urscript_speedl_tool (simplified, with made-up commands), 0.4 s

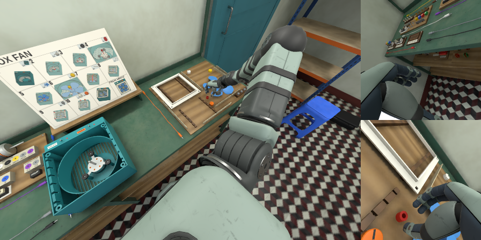R 188 576 574, -1 100 1, -61 -1 79, 26, tips 13 20 105, 20 59 105, 5 58 105, -8 34 55. L -493 469 -403, 0 100 0, 100 0 6, 81, tips 13 10 103, 18 -89 104, 3 -89 105, -11 -90 102. Base. Head -43 57. Camera 638, 0 84 54, 100 0 0

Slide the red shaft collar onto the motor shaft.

right: speedl(in_tool([0.007, 0.013, 0.029, 0.02, -0.02, -0.02]), a=5)
right: rq_move(174)
right: set_thumb([0.000, 0.000, 0.000])
right: set_index([0.000, 0.000, 0.000])
right: set_middle([0.000, 0.000, 0.000])
right: set_ring([0.000, 0.000, 0.000])
left: speedl(in_tool([0.000, 0.000, 0.000, 0.00, 0.00, 0.00]), a=5)
left: rq_move(0)
left: set_thumb([0.000, 0.000, 0.000])
left: set_index([0.000, 0.000, 0.000])
left: set_middle([0.000, 0.000, 0.000])
left: set_ring([0.000, 0.000, 0.000])
set_base([0.000, 0.000, 0.000])
set_head([0.00, 0.00])
